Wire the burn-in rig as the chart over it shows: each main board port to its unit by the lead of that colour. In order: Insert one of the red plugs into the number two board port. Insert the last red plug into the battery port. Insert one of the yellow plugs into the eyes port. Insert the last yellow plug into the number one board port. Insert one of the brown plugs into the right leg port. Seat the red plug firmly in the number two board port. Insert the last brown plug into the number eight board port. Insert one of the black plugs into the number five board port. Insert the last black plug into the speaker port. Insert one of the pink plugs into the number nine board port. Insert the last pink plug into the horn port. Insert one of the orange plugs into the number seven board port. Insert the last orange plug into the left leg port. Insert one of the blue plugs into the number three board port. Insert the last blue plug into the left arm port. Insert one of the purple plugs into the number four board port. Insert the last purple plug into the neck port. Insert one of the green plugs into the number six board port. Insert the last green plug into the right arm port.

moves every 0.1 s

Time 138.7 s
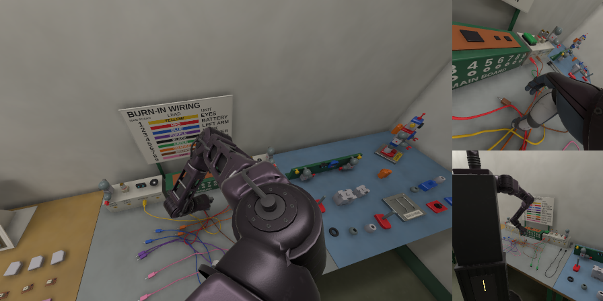C546 R471680335495599509582499557059t513503605i520575605m505575605r491534555l482533550e490584334 E440546

R503502500500499501500t500512500
R503501500t500511500i500488500m500488500
Rt500509500i500495500m500495500
Rt500503500i500496500m500495500
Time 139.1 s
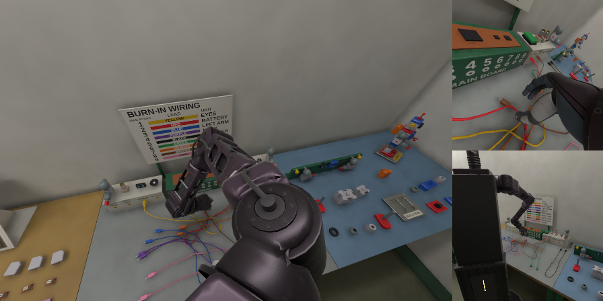C546 R472681335494599509582500558031t513517605i520561605m505562605r491534555l482533550e491584334 E440546

Rt500503500
R500500499t500502499m500499500
R499503503t500502500m500499500
R496507510t500506499i500497500m500497500
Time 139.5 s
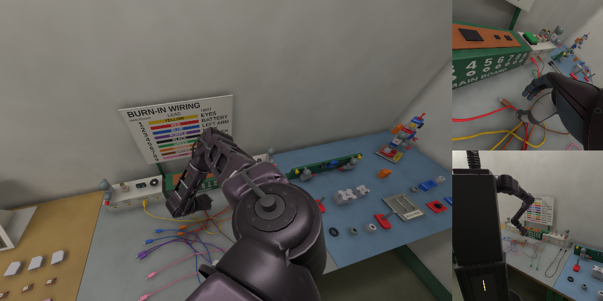C546 R472682336494599509582500558027t513520604i520559605m505559605r491534555l482533550e491585334 E440546

R493514516500501500500t500499500i499500500m501500500
R491521520t500499500i500501500
R491526519i500501500m500501500
R493528515
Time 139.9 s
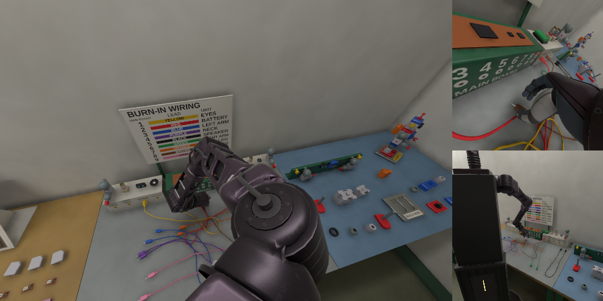C546 R469690344494599508582500557026t513520604i520559605m506559605r491534555l482533550e488590330 E440546

R496525508
R498518503
R501510498
R505504493
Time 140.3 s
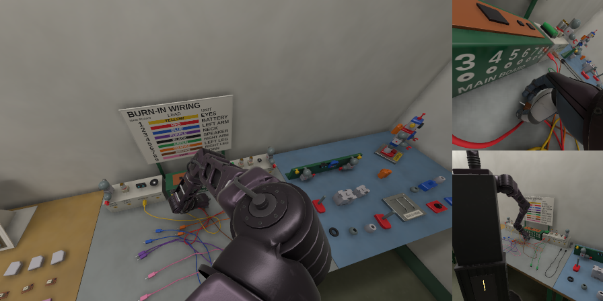C546 R468697345494599508582500557026t513520604i520558605m505559605r491534555l482533550e486596325 E440546

R508501489
R509501487
R507500489m500501501
hold
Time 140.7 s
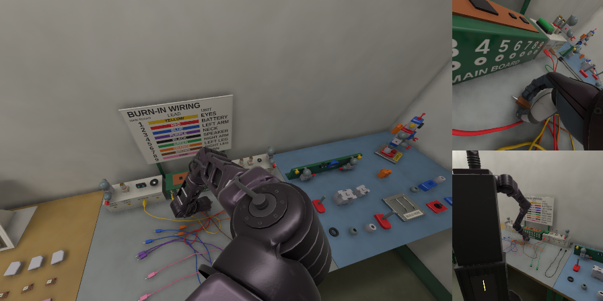C546 R471697342494599509582500557026t513520604i520558605m505558604r491534555l482533550e487596326 E440546

R502500497
hold
Rm500502501
Rt500505500i500495500m500497501
Rm500496501
Ri500495500
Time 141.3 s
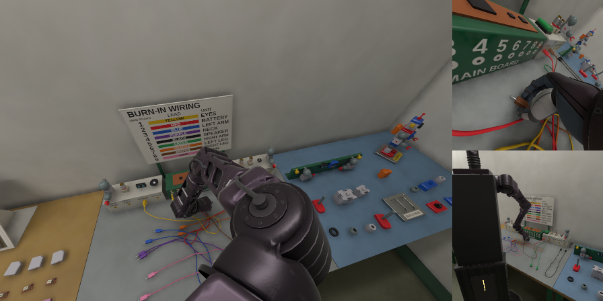C546 R471697341494599509582500557019t513524604i520554605m506556605r491534555l482533550e487596326 E440546

Rt500504500i500495500m500495500
Rt499504500i500495500m500495500
Rt499504500i500495500m500495500
Rt500504500i500495500m500495500
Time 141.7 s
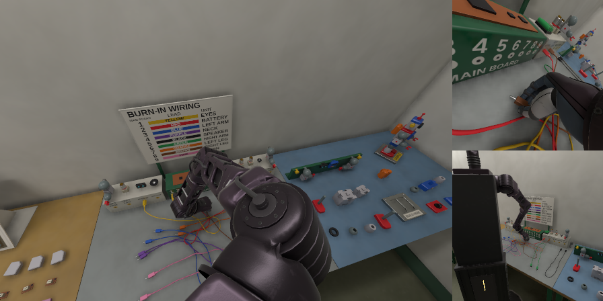C546 R471697341494599509582500557011t513527605i520550606m506551605r491534555l482533550e487596326 E440546

Rt500499500i500499500m500495500
Rm500497500
Rt501509498i499495498m499497499
Rt501516495i499491497m499495497r500500498l501500498
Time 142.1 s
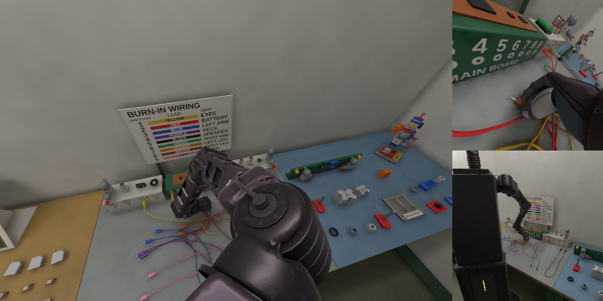C546 R471697341494599509582500557008t513527605i520548605m505548605r491534555l482533550e487596326 E440546

Rt502521493i498489496m499493496
Rr500500498l501500498
Rt502516495i498492497m500495498r500500498l501500498
Rt501513496i498493498r500500498
Rr500500498l500500498
Rt502515495i498491497r500500498l500500498
Rt502517494i498490496m499493497r500500498
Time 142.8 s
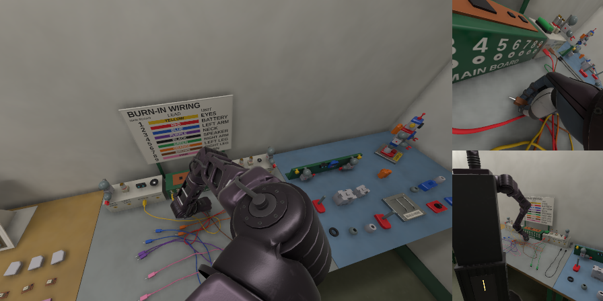C546 R471697341494599509582500557006t512529605i520547606m505548604r492534551l482533546e487596326 E440546

R500497499t502519493i498489496r500500498l500500498
R500491499r500501498
R500475497t502514495i498492497m500495498r500501498l500501499
R501454493l500501499
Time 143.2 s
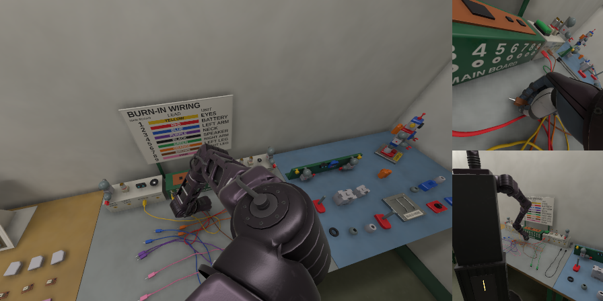C546 R471693341494599509582500557006t512529604i521547606m505548605r492535548l482533544e488593329 E440546

R503443490t502515495r500501499
R503446488t502516494i497491496m500493497l500501499e509462520
R503462490t503518493i497490496m500492496r500501499e503471512
R501481494t503519493
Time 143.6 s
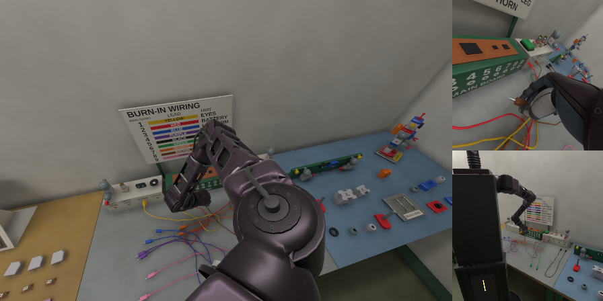C546 R472675337493599509582501557006t512529604i520547606m505548605r492536547l482535543e492579337 E440546

R500494497
Rt502513495i498492497m499494497
hold
R502500499499501500500
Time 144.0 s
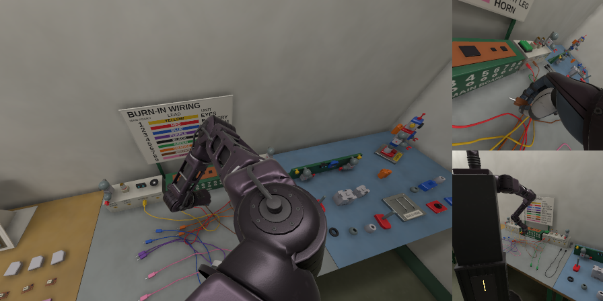C546 R472672336494599509582500557006t512529604i520547606m505548605r492536547l482535543e492578337 E440546

R509500499497506503500t502514496
R519500499493513507500
R529500499490519511500
R536501498489523514500
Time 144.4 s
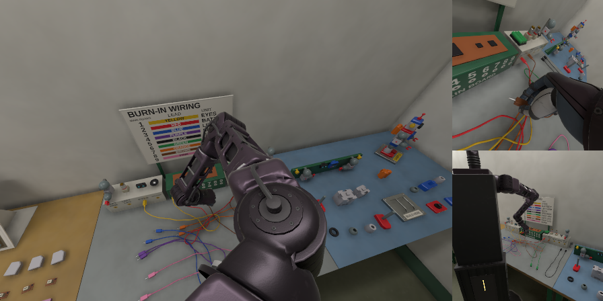C546 R477673336489599504588508547006t512529605i520547606m504548605r492536547l482535543e502576340 E440546

R540509497490525516500t502515495e561496506
R539517498491523516500t502517494i498491496m500494497e556501500
R529525505494517512500t502515495i498491497m500494498e535506497
R517527511497510508500t503517494m500494497e511508497
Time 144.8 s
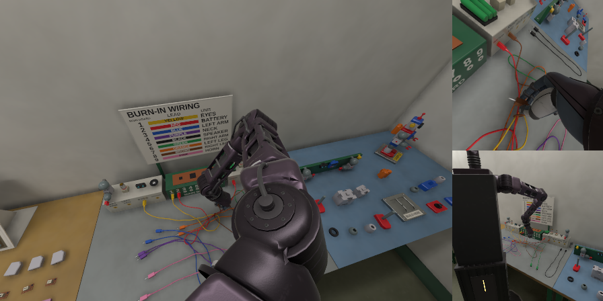C546 R491678336467594498593533513006t511529605i520547606m505548605r492536547l482535543e520576340 E440546

R506520509499505504500t503518493i498490496m500493497e501508498
R501508504t503519493i498489496m500492496
Rt502516494i498490496m500493497
Rt502513496i498492497m500495498
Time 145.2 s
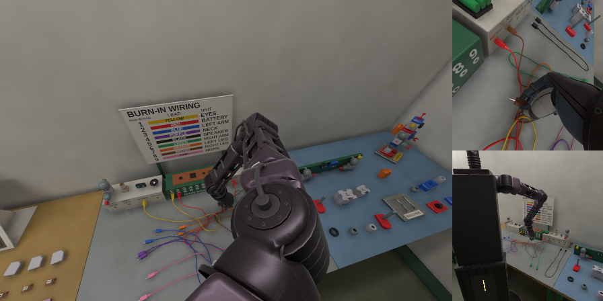C546 R493683339463593498593537509006t512529604i521547606m505548605r492536547l482535543e521577340 E440546

hold
R498500506501501500500
R495501518501503500500t502514495
R492501529502504500500
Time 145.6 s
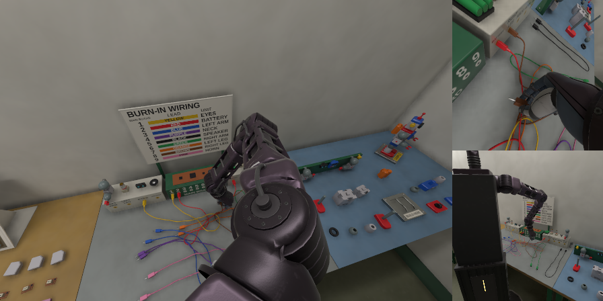C546 R493683342463593500593537508006t511529605i520547606m505548605r492536547l482535543e520578340 E440546

R490500533502505500500
R491500530502505500500t502515495i498491497m500494497
R493500524502504500500t503517494i498490496m500493497
R495500516t503518493m500492496
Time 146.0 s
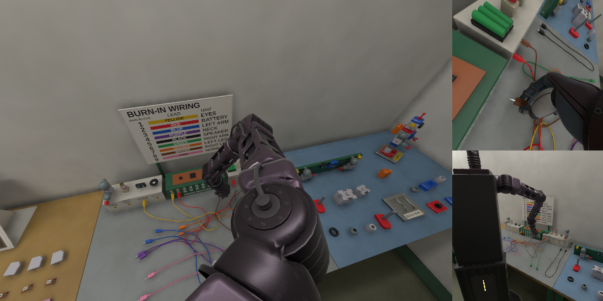C546 R490684354463593504593536502006t511529604i520547606m505548605r492536547l482535543e517579340 E440546

R498499508501501501500t503516494m500493497
Rt502514495i498492497m499495497
hold
hold
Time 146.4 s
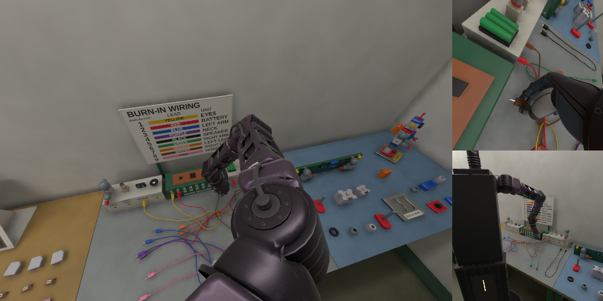C546 R489684356463593505593537502006t511529604i521546606m505548605r492536547l482535543e517579340 E440546

R500504502499501499500m500494498
R499508505497502498500
R498508506496503499500
R497506505
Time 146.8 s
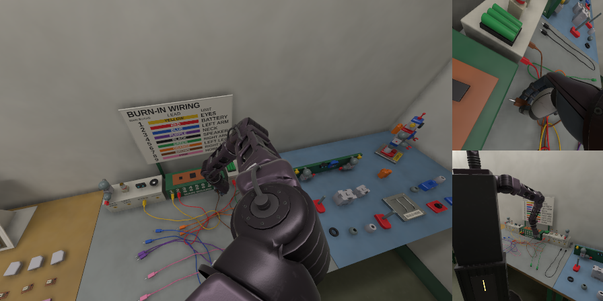C546 R489686358464593503593536499006t511529604i521546606m505548605r492536547l482535543e515581339 E440546

R498503504499501500500
R499501504
R499499504t504514495
R498499504
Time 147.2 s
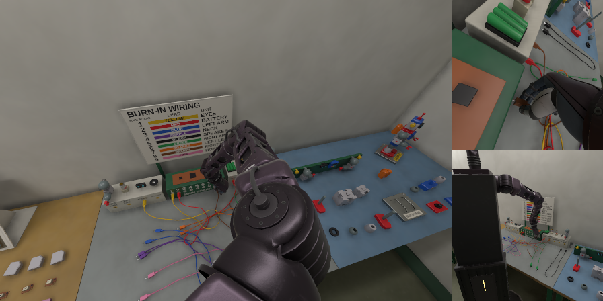C546 R488687360464593502593536497006t511529604i521546606m505548605r492536547l482535543e513583338 E440546

R498499504
R498499504
R498499503
R498499504t504515495
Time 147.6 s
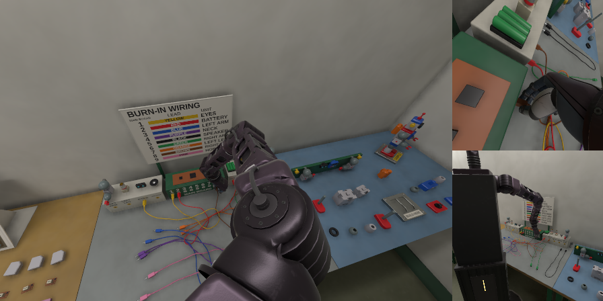C546 R488687361464593502593536497006t511529604i521546606m505548605r492536547l482535543e512583338 E440546

Rt504517494i497490496m499493496
Rt505518494m499492496
Rt505519493i497489496m500491496
hold
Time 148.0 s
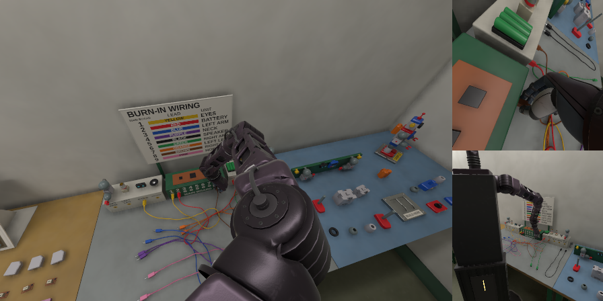C546 R488687362464593502593536497006t511529604i521546606m504548605r492536547l482535543e512583339 E440546

Rt506519493i497489495
Rt507528486i496484492m499486492l500500501
R500500499t508538477i494479488m498481488
Rt509539476i496478488
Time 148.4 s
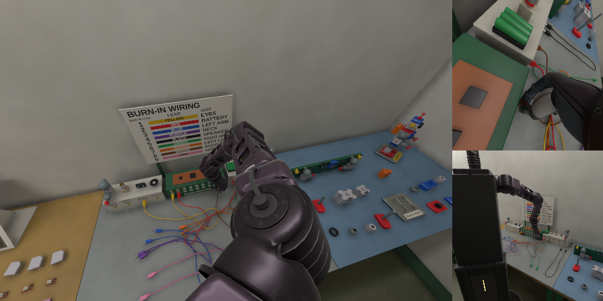C546 R488687362464593502593536497005t511529604i517547606m507548605r492536547l482535543e512583338 E440546

R499499501m497482489
R498499503t506533482i496482491m498484491l500500499
R496499506t506531484i496483492m499485492
R495499507t507534481i495481491m499483491
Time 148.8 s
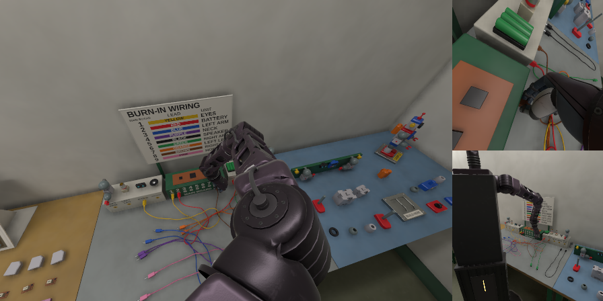C546 R487687363464593502593536497005t510530604i519547606m504548605r492536547l481535543e511584338 E440546

R493500508t508537478i496479489m500481489
R493499508t510538476i496477488m501480488
R493498508
R494496508t510537477
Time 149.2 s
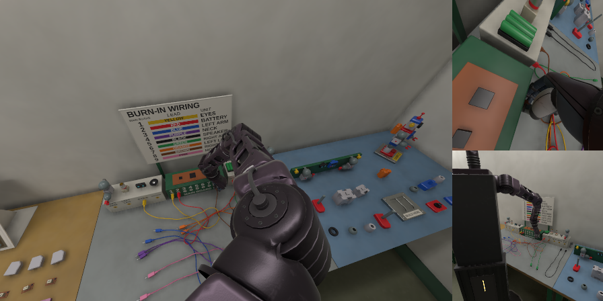C546 R486687364465594501594535497004t509532603i521547606m505549606r492536547l481535542e510585338 E440546

R497497506
R498497506
R498499506
R498500507
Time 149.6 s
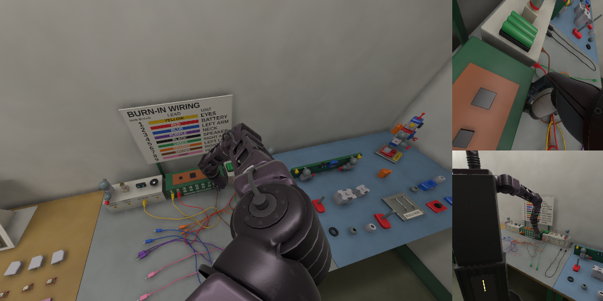C546 R486687365465594501593535497004t509532603i520547606m505549606r492536547l481535542e510585338 E440546

hold
hold
hold
R499499503
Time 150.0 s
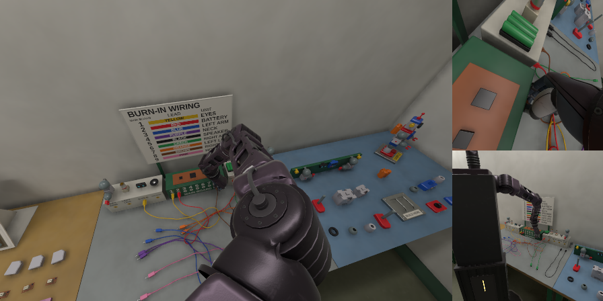C546 R486687365465594501593535497004t509532603i520547606m505549606r492536547l481535542e510585338 E440546

R501499500
R502499497
R502499495
hold
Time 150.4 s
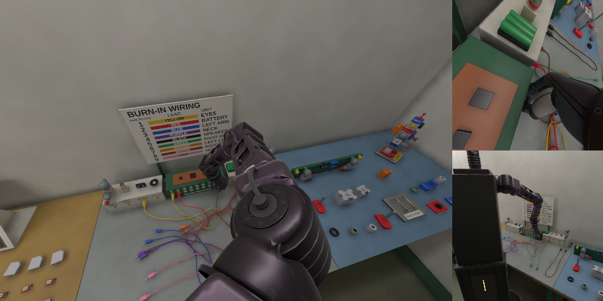C546 R487687363464593502593536497004t510531604i521547606m506549606r492536547l481535542e512584338 E440546

R502499496
hold
hold
Rt503521491i497488495m499489495
Rt499500500i500499500m500499500
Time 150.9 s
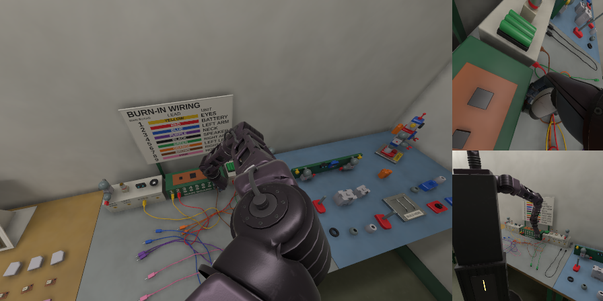C546 R487687363464593502593536497005t511530604i521547606m506549606r492536547l481535542e512584338 E440546

Rt500498500i500502500m500502500
Rt500497500i500504500m500504500
R501499498t501492499i500512499m500510499r500500501l500500501
Rt501492499i499510499m499507499r500497503l501498504
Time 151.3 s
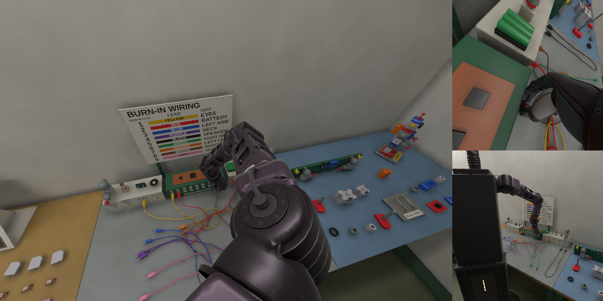C546 R487687363464593502593536497019t511524604i521555606m506556606r492536547l481535543e512584338 E440546

Rt501495500i499505499r500498505l501499503
Rt501499501m499500500r500499503l501499505
R501497498r500500502
R502494496r500500502l500500503
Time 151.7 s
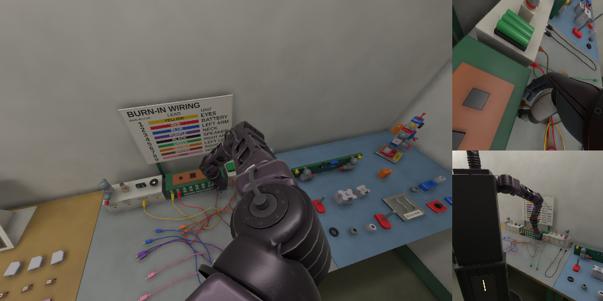C546 R488687362464593502593536497024t512521605i520558605m505557605r492534552l482533548e512583338 E440546

R506487489
R511479479r500500502l500500501
R515473469r500500502
R516471462
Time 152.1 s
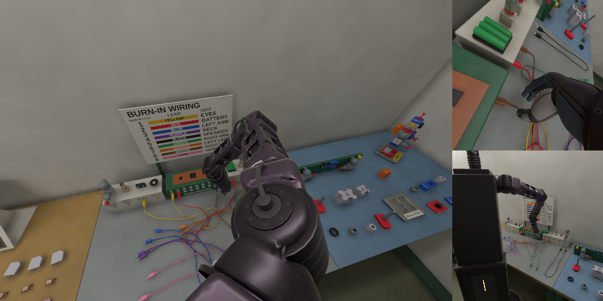C546 R491680356464593502593536497024t512521605i520558605m505557605r492534554l482533549e520576340 E440546

R514475461r500500502e526479502
R510480464r500500501e517484501
R506487474e511491500
R503494486
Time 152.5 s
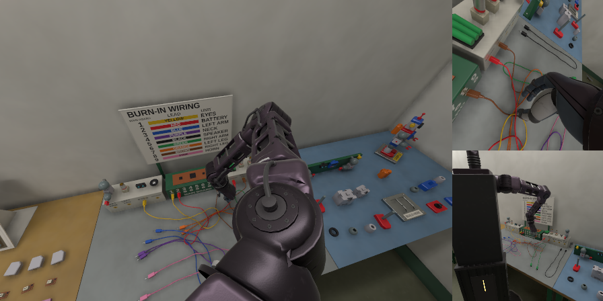C546 R496672342464593503593536498024t512521605i520558605m505557605r492534555l482533550e528570341 E440546

hold
R500500499
hold
B499499500
B493493500
